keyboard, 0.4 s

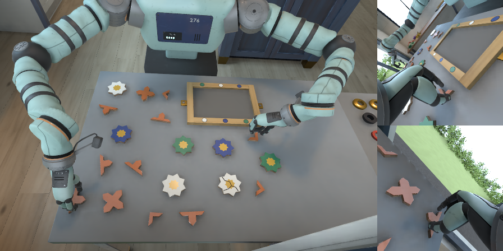R -246 594 164, 0 100 0, 0 0 -100, 19, tips 12 17 105, 13 61 105, 5 37 63. L 269 595 388, 0 100 0, 100 0 -8, 11, tips 13 -23 105, 13 -55 105, 5 -37 63. Base. Camera 1482, 6 83 56, 100 -7 0

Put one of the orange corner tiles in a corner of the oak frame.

R> d1 f5 x1 thumb 0 2 1 index 0 -1 0 L> f5 s1 x1 thumb 1 -1 0
